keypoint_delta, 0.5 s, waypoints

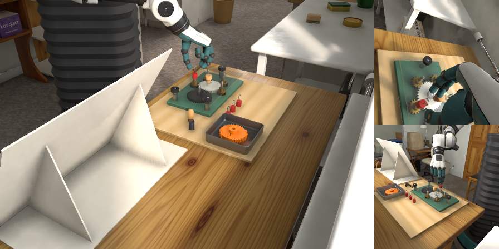R 31 450 1010, 0 100 0, 94 0 33, 28, tips 15 25 124, 24 68 125, 6 69 126, -10 40 61, -22 40 56. Base. Camera 550, 0 56 83, 100 -1 0

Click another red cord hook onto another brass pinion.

R617491412499499503501500497t500500500i500501500m500500500r500500505l501499503 B500500500
